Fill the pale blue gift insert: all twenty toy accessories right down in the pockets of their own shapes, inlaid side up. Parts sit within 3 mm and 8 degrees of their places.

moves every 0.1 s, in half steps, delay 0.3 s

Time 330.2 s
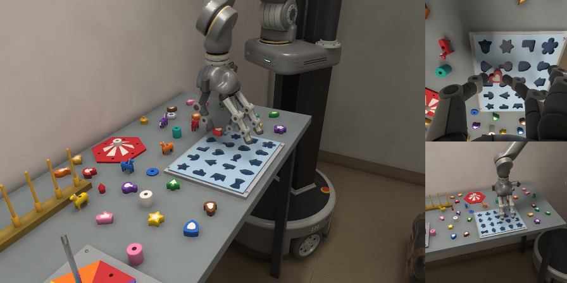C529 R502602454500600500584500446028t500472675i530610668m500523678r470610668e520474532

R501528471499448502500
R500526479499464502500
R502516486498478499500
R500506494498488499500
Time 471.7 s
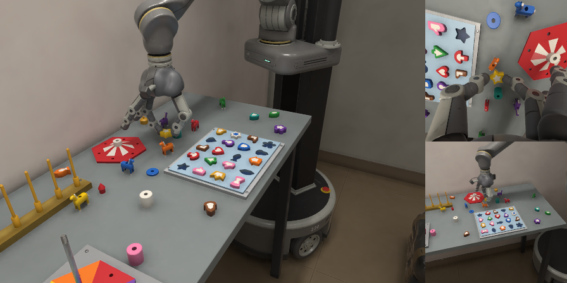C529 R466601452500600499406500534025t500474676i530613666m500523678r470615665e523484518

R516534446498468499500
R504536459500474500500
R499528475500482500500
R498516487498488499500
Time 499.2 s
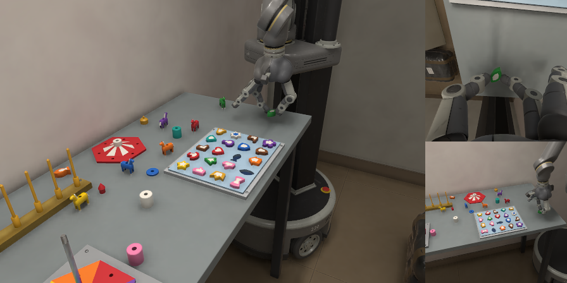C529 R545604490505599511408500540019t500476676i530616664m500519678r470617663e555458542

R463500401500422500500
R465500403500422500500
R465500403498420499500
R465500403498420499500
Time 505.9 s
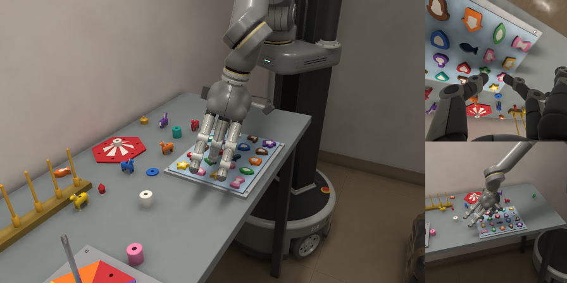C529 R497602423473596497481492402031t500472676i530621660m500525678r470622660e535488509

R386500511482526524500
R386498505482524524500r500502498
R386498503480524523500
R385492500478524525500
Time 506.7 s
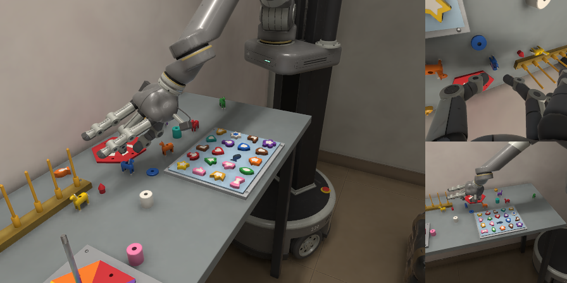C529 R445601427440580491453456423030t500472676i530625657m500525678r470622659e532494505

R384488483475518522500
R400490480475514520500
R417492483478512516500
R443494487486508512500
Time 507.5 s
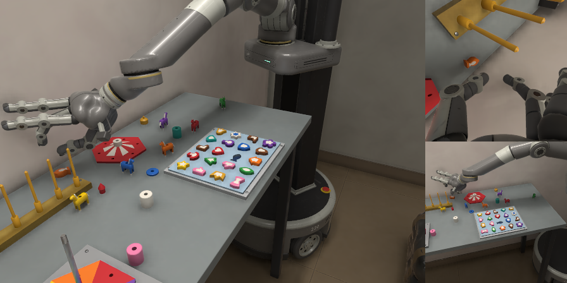C529 R403596422420558488452425454030t500472676i530625657m500525678r470623659e520518498

hold
R500506500t500493500m500508500
R500510500
R500508500
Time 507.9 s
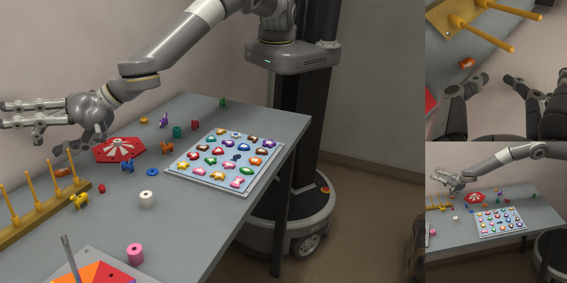C529 R401595421418556487454423456030t500472676i530625657m500525678r470623659e520520498

hold
hold
hold
hold
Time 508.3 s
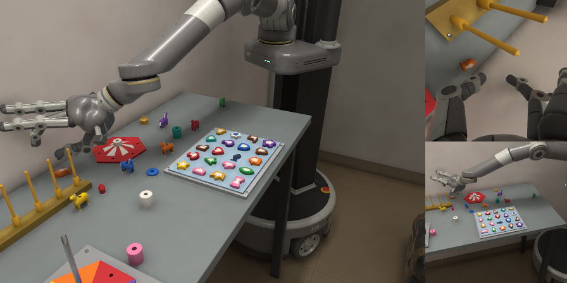C529 R401597421418556487454423456044t500466676i530625657m500533678r470623659e520521497

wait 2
R500508500
R502516501499500498500
R502520501
R500520500501498498500
R500522500
R500522500
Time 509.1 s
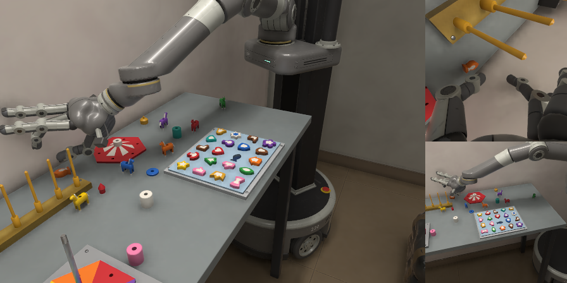C529 R401599421419557487453423456045t500465676i530625657m500533678r470623659e519522497

R500518500
R500514500
R502508501500500494500
R508504500498500487500t500498500
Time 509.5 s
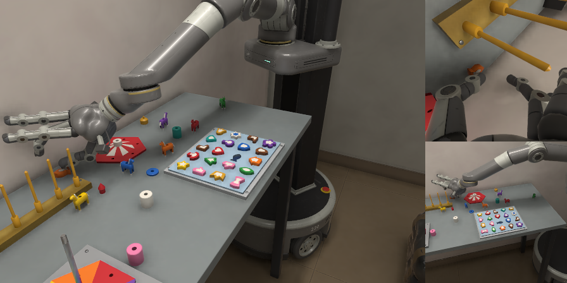C529 R401604421419557486453424456045t500465676i530625657m500533678r470623659e519524497

R513502500498500485500t500496500
R521502498498498485500
R524500497498498485500t500494501
R523500499498500485500
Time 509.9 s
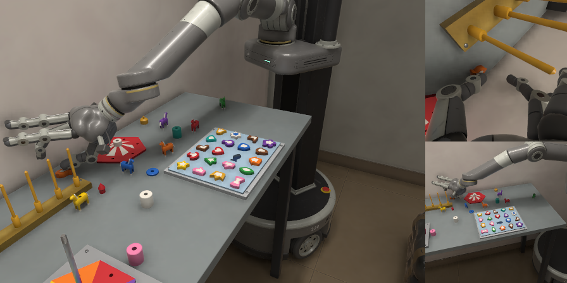C529 R402605421423562486449426456042t500468675i530625657m500533678r470623659e517524498

R523502499496500484500t500494501
R523504499496498484500t500494501
R523504501498498485500
R523504499498498485500t500493502
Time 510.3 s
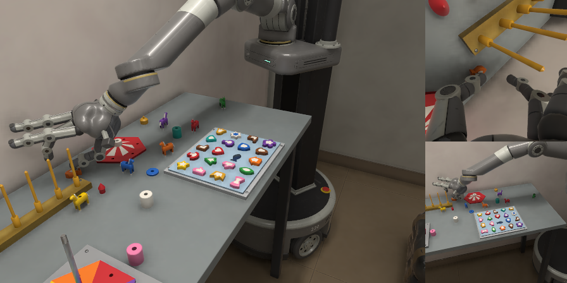C529 R407605420429569485442431456043t500467675i530625657m500533678r470623659e515519500

R523504499498498485500
R523504499499498483500
R523506499499498483500t500493502
R523508499498500485500t500494501
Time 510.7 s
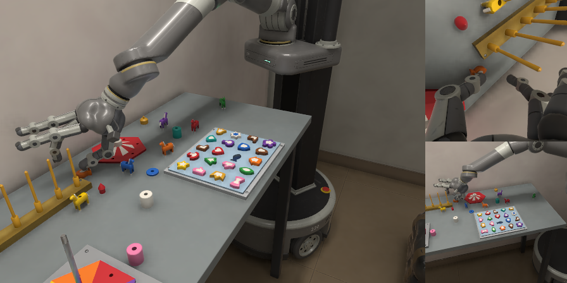C529 R412605420437576482436437457044t500466675i530625657m500533678r470623659e512515504

R525508499498500485500t500493501
R523508499498498485500
R517508499498498485500
R511506499498498487500
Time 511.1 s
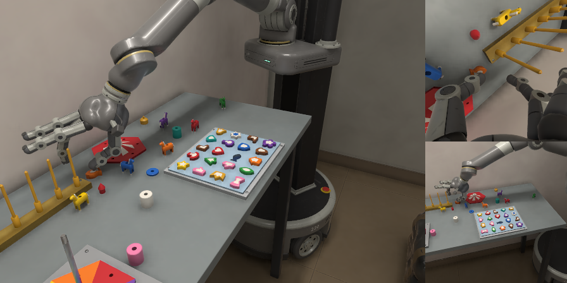C529 R418605419446582481430444457045t500465676i530625657m500533678r470623659e510512507

R506500500499498491500
R499490502
R498478501
R498468499t500501500
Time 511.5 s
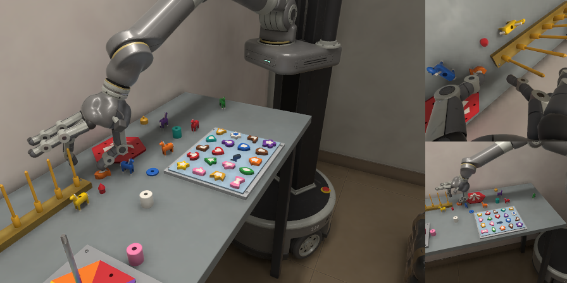C529 R422606419457587478424452456046t500464676i530625657m500533678r470623659e507511509

R500478500t500504500
R500492500t500505499
Rt500504499
hold
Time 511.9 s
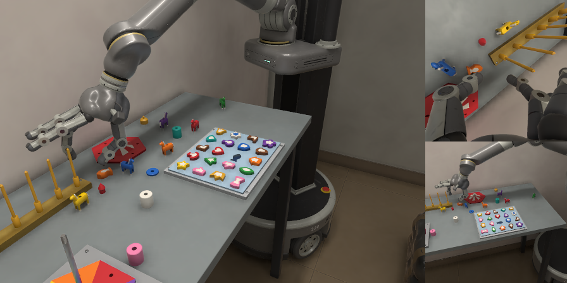C529 R422601419457588478424452456050t500460677i530625657m500533678r470623659e506509510

hold
hold
R501502502495508494500t500505500m500495500r500502498
R503504503491518489500
R505504504487530481500t500505500
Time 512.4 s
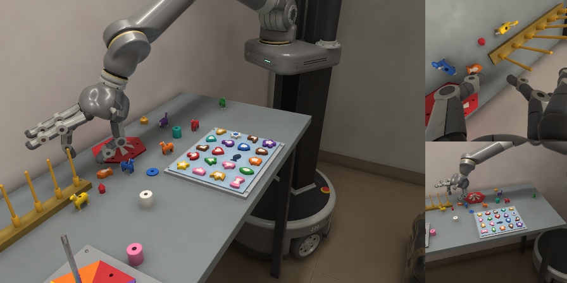C529 R422601419457588478424452456046t500464676i530625657m500533678r470623659e506509510

R509506505485540474500i500498502m500495499r500502498
R511504505482548469500i500501500m500499500r500503497
R513500506481554467500r500504496
R513498506483558466500
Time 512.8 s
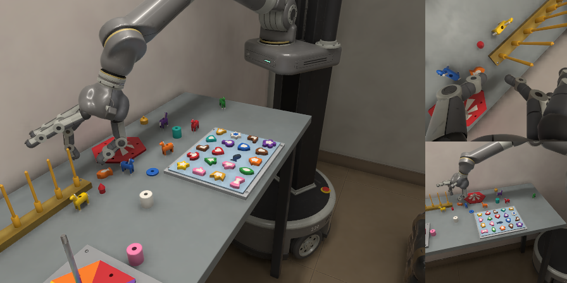C529 R424602419463590478413458474037t500469676i530624657m500529678r470622660e505510511

R513500506485558466500
R511514505488550469500
R508524507493540475500r500505496
R507524504495530482500
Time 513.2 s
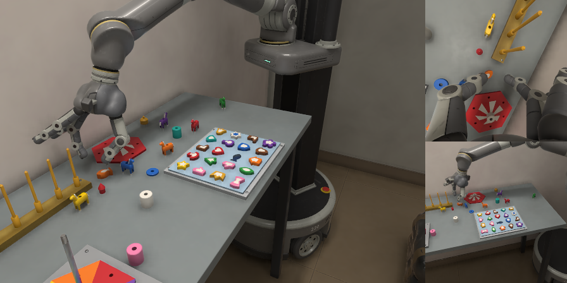C529 R427602421477595479403481518035t500470676i530624658m500528678r470621660e502514511

R504516501497518489500
R501506502499508496500r500501499
R499502502
hold
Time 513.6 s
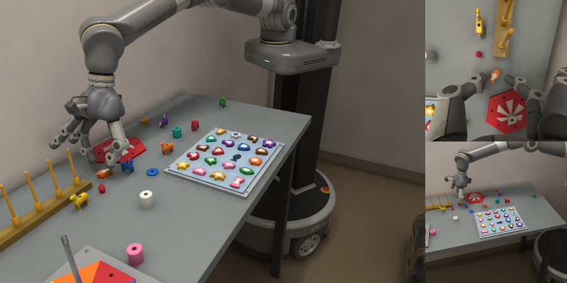C529 R429606422488597478411499546035t500470676i530624658m500528678r470625657e500519511

hold
hold
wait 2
R501512498500502500500t500505500i500501499m500495500
R501524498500504500500
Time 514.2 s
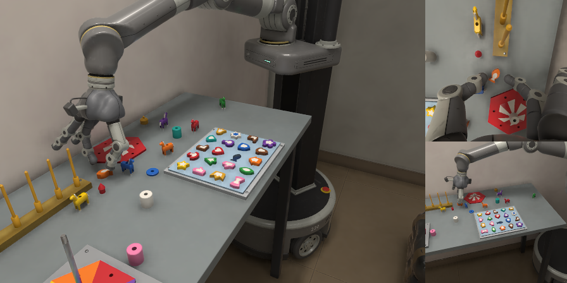C529 R429607422488597479412500547035t500470676i530624658m500528678r470625656e499520511

R500528500t500505500m500495500
R500522500t500505500m500495500
R500516500t500505500m500495500
R500508500t500505500m500495500
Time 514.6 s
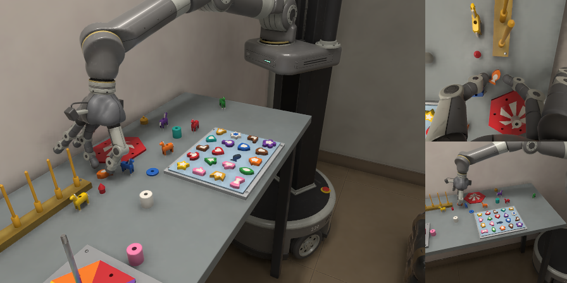C529 R429610422488597479413500549027t500473676i530623658m500524678r470625656e499522511

Rt500505500m500494500
R499496502t500501500m500498499
R500490500t500502499i500499500m500495498r500496503
R502482501500498500500i500497502r500494505
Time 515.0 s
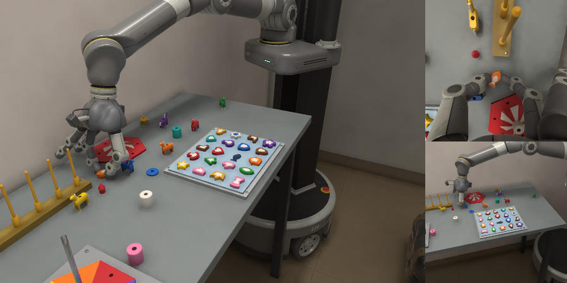C529 R429613422488597479413500549018t500478676i530623659m500519678r470625656e499524510

R509468505500488500500t500504499i500497503m500494498r500493506
R517458512500476500500i500499501r500493506
R530446518500460500500r500492506
R541444523501446498500
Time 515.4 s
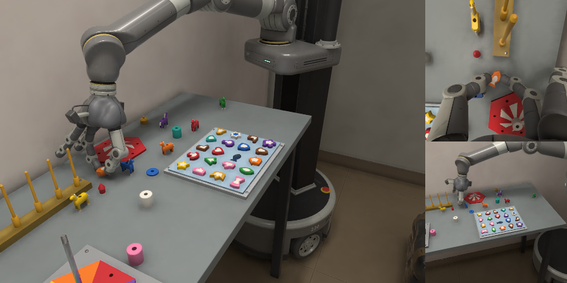C529 R429610422488597479412500547017t500478676i530617663m500518678r470621660e499522511

R548464527501436498500e487446542
R554488527501426498500i500499501r500497502e483462541
R559500526501422498500e486476533
R559500524502422499500e488486526
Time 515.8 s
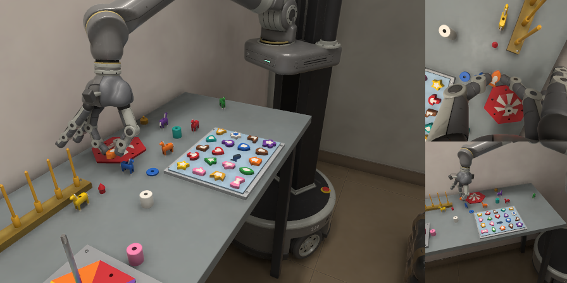C529 R435600425494597476402500521016t500479676i530618663m500518678r470613666e499509516

R560500523502424499500e490492518
R559500520501424498500
R560502516501422498500
R560500514501422498500
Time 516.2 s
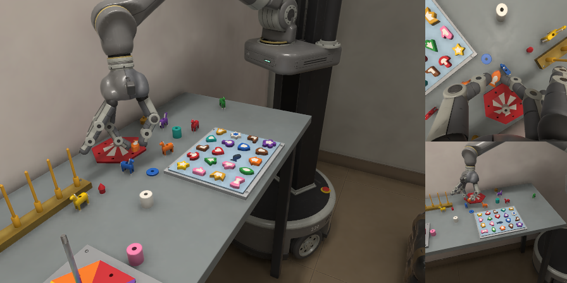C529 R450599431509597478409499458016t500479676i530617664m500518678r470611668e496502524

R564500511502422499500
R564500511502422499500
R564502509501422498500
R563502507500424500500
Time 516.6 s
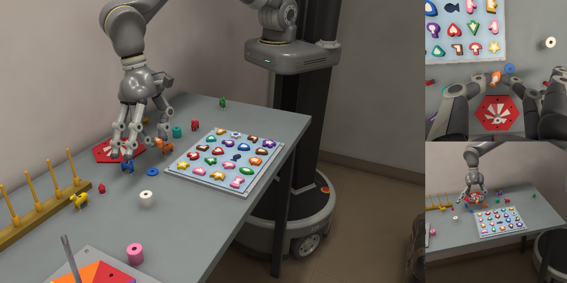C529 R464599435520597487449499414016t500479676i530617664m500518678r470611668e496501526

R563500505502424501500
R566498501502422501500
R567500500500422500500
R567500500500424500500
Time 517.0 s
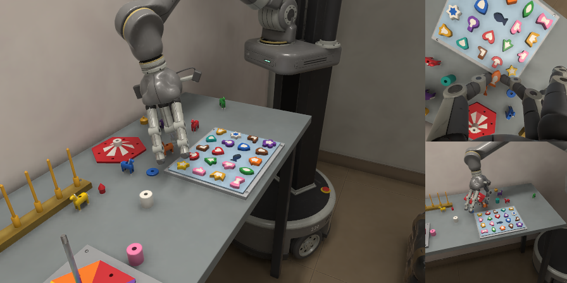C529 R478599437524597501506499400016t500479676i530617664m500518678r470611668e498501523

R566500497502424501500
R568502496502422501500
R571514494502422499500
R569526494500426500500
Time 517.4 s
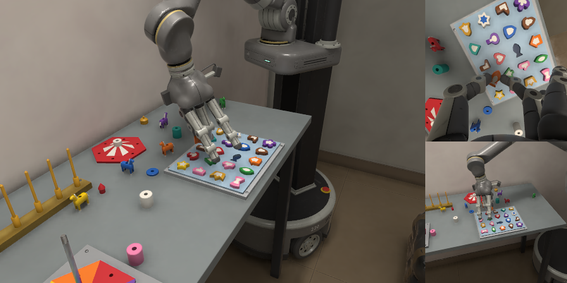C529 R492599438519597514561500421016t500479676i530617664m500518678r470611668e503500519

R561534493500436500500e519510479
R548532494500446500500
R533526495500462500500
R522516496500476500500
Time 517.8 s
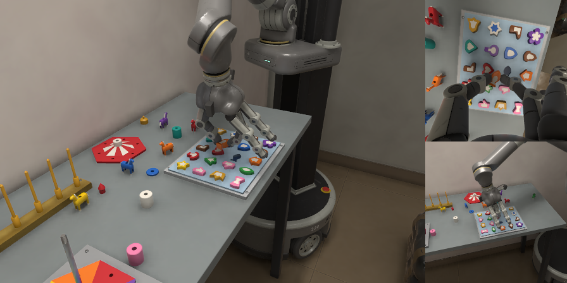C529 R507603436508597523594500467016t500479676i530617664m500518678r470611668e511500513

R511506497
R502502499500498500500
hold
hold
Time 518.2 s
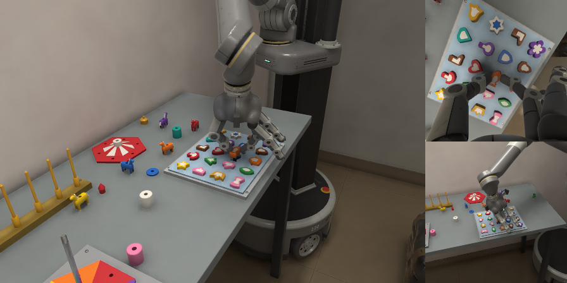C529 R514608435502597524600500493016t500479676i530617664m500518678r470611668e513502510

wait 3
R500502500500502500500
R501504498500504500500
R501506498
R500506500
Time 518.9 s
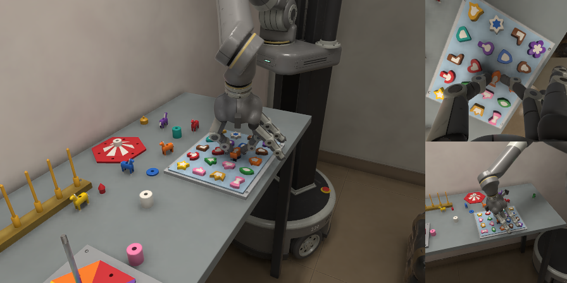C529 R514608435502597524600500492016t500479676i530617664m500518678r470611668e514502509

R500508500
R500508500
hold
hold
